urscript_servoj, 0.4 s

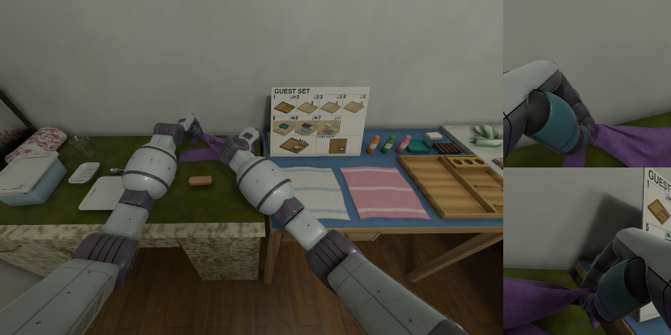R joints 66 2 -42 73 -30 -72 82, 939 13 798, 48 -3 -88, 73 -54 41, 0, tips 21 54 150, 28 72 154, 5 65 152. L joints 66 17 -16 65 21 -38 21, 1025 257 805, 42 -23 -88, -90 -18 -39, 0, tips 22 -51 152, 26 -70 155, 6 -65 153. Torso joints 438. Base. Head 0 46. Camera 216 0 1394, 70 0 -72, 0 -100 0
servoj([1.1534, 0.0403, -0.7394, 1.2776, -0.5164, -1.2637, 1.4355]) # right
rq_move(255) # right
set_thumb([0.021, 0.054, 0.150]) # right
set_index([0.028, 0.072, 0.154]) # right
set_middle([0.005, 0.065, 0.152]) # right
servoj([1.1502, 0.2975, -0.2706, 1.1372, 0.3738, -0.6612, 0.3609]) # left
rq_move(255) # left
set_thumb([0.022, -0.051, 0.152]) # left
set_index([0.026, -0.070, 0.155]) # left
set_middle([0.006, -0.065, 0.153]) # left
set_torso([0.438])
set_base([0.000, 0.000, 0.0000])
set_head([-0.0015, 0.7998])

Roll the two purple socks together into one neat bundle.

servoj([1.1132, 0.0050, -0.6821, 1.3270, -0.4112, -1.3926, 1.3599]) # right
set_thumb([0.026, 0.077, 0.139]) # right
set_index([0.029, 0.050, 0.145]) # right
set_middle([0.006, 0.060, 0.150]) # right
servoj([1.1240, 0.3445, -0.3029, 1.2144, 0.3710, -0.8627, 0.3957]) # left
set_thumb([0.025, -0.080, 0.139]) # left
set_index([0.029, -0.045, 0.144]) # left
set_middle([0.007, -0.057, 0.149]) # left
set_base([0.000, 0.000, -0.0001])
